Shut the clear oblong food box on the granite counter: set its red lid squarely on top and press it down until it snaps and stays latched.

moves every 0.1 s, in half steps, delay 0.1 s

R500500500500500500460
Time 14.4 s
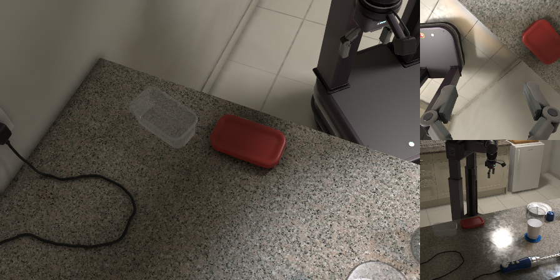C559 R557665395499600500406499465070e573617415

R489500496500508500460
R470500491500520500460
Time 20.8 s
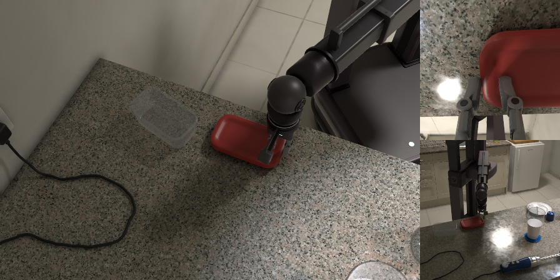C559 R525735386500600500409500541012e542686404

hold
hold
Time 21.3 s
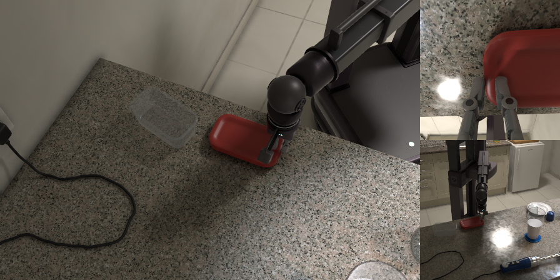C559 R525735386500600500409500541011e542686404

R500468500e501468497
R502452499e501458497
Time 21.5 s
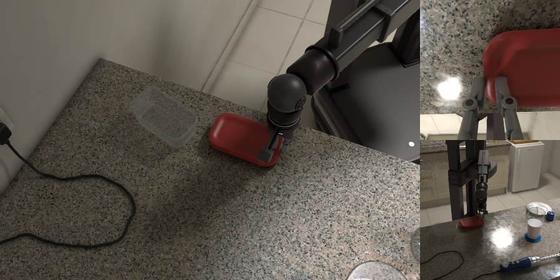C559 R525732386500600500409500541011e542683404

R499444498e501454497
R499440498e499456498
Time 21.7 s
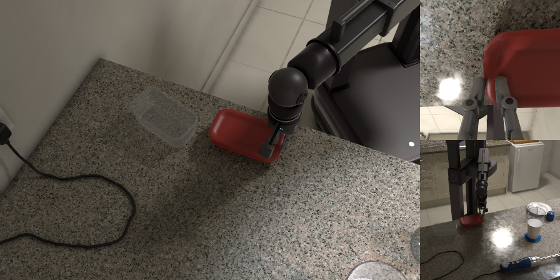C559 R525727386500600500409500541011e542678404

R500442500e500456500
R501448502e502456499
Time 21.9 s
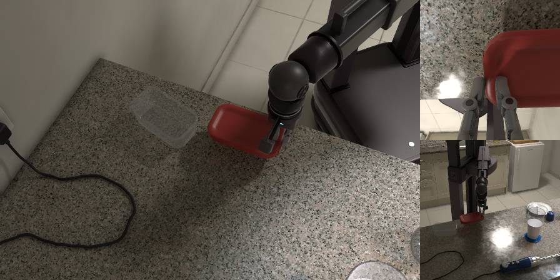C559 R525722386500600500409500541011e542673404

R500464500e502464499
hold
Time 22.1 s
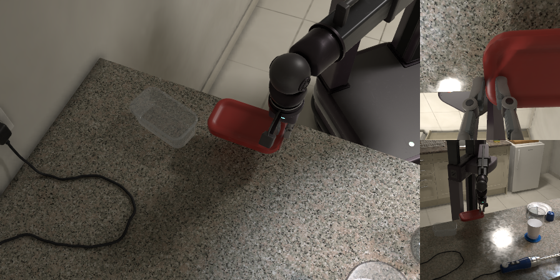C559 R525717386500600500409500541011e542668404

hold
hold
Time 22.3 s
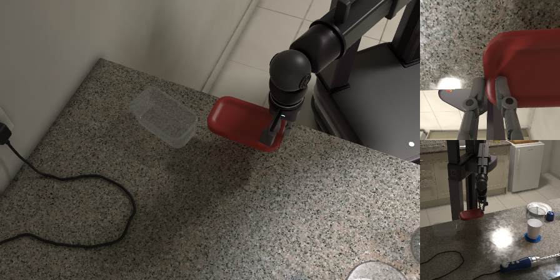C559 R524717386500600500409500541011e542668404

hold
hold
R474500505499504503500
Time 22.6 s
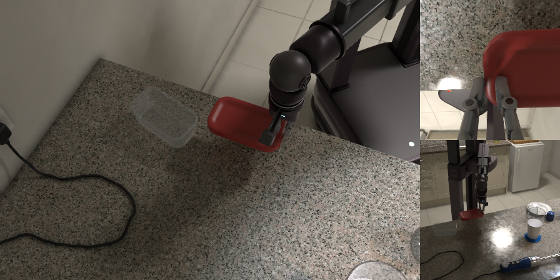C559 R524717386500600500409500541011e542668404

R444500512499508507500
R415500516496514511500
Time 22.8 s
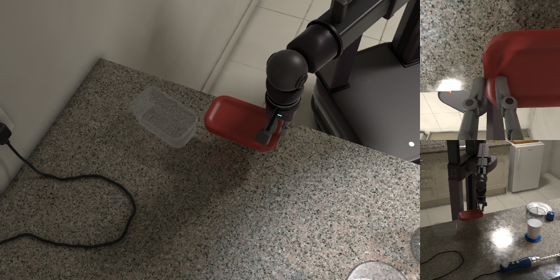C559 R519717387498600499410499544011e538668405

R399498519494516511500
R392498522495516513500
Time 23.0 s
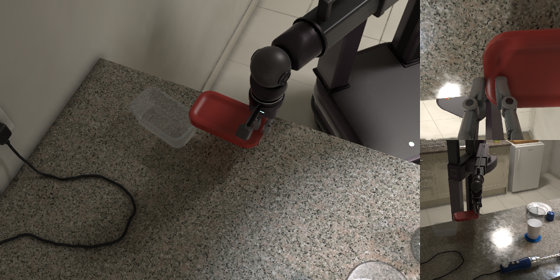C559 R508717389494600497413496549011e529668407

R392498522495516513500
R392496522497518512500
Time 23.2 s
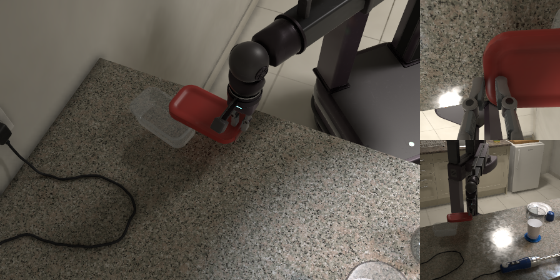C559 R496717391489599496417493555011e521668410

R398496521497518512500
R416498518497514512500
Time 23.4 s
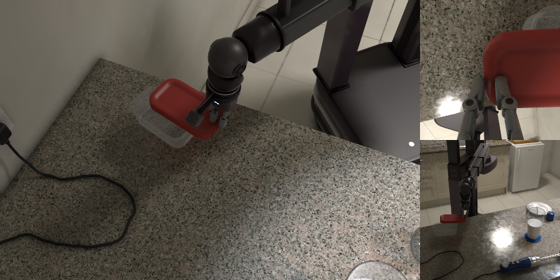C559 R485716394485599495421490560011e512668411

R442498513500508509500
R471498504500504504500
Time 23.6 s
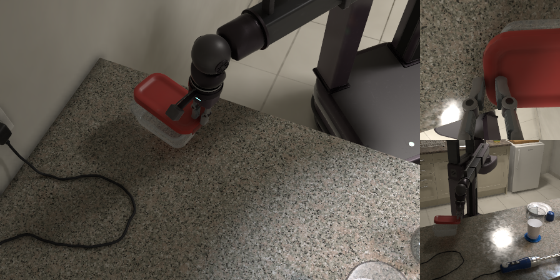C559 R478716395481598496423488563011e507668413

hold
hold
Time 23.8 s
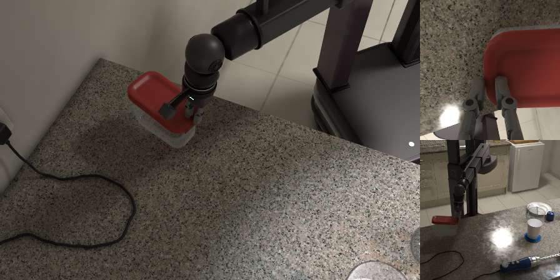C559 R477716395481598495424488564011e506668413

hold
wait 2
R500510500e500510500
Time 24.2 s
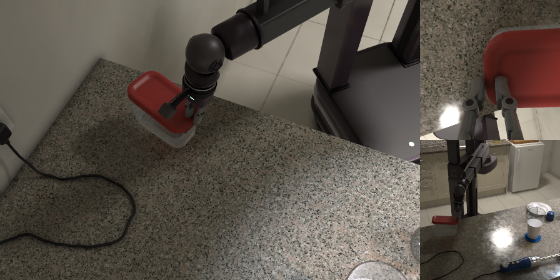C559 R477716395481598495424488564011e506668413

R500524500e500524500
R500534500e500534500
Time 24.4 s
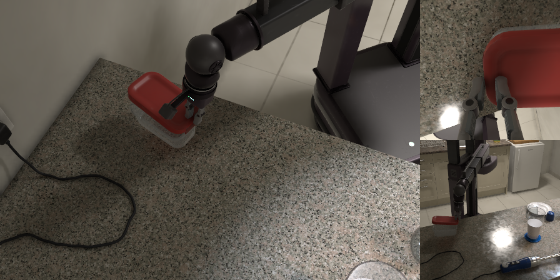C559 R477718395481598495424488564011e506671413

R500530500e500530500
hold
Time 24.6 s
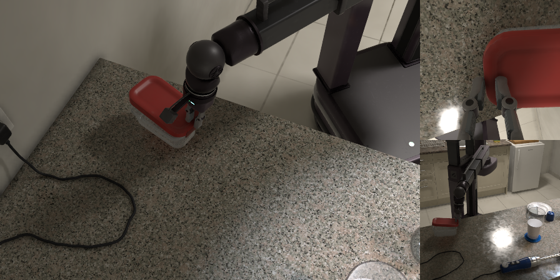C559 R477722395481598495424488564011e506674413

hold
hold
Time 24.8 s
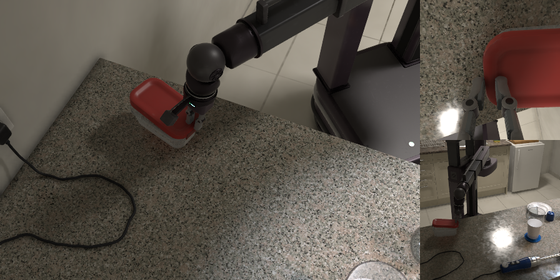C559 R477722395481598495424488564011e506675413

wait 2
R498500501
R495500504
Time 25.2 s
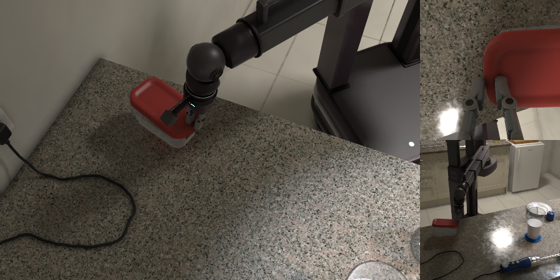C559 R477722395481598495424488564011e506674413

R493500505497500499500
R493502505497500497500
